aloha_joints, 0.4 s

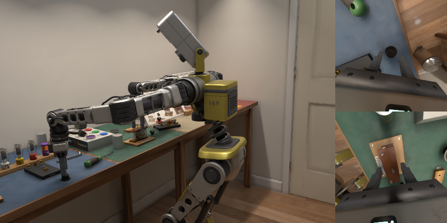R joints 85 8 -86 95 -95 94 5, 383 42 85, 0 -1 -100, 99 -13 0, 52. L joints 73 85 -80 81 90 -83 41, 378 555 44, 0 -1 -100, -71 71 -1, 46. Torso joints 347. Base. Camera -539 1303 501, 49 -84 -21, -87 -50 -4
[1.275, 1.483, -1.405, 1.417, 1.573, -1.440, 0.714, 0.42, 1.488, 0.132, -1.505, 1.654, -1.651, 1.643, 0.081, 0.47, 0.347, 0.000, 0.000, 0.000]

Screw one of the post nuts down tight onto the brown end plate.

[1.275, 1.482, -1.404, 1.417, 1.572, -1.441, 0.716, 0.42, 1.566, 0.165, -1.431, 1.643, -1.568, 1.714, -0.068, 0.47, 0.347, 0.000, 0.000, 0.000]
